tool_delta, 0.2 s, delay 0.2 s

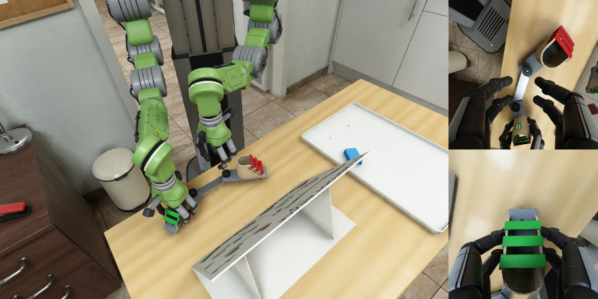R -199 680 410, 1 100 0, -89 1 46, 39, tips 17 -27 146, 18 28 145, -18 28 145, -18 -27 145. L -77 603 544, 0 100 0, 74 0 -67, 36, tips 18 26 147, 18 -26 146, -18 -26 147, -18 26 146. Base. Camera 713, -7 72 69, 100 10 0

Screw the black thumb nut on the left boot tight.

R499500504500500500485t501534484i501451472m501450470r501548473 L498501531500499558501t500500501i500500500m500500500r500500500 B500500500
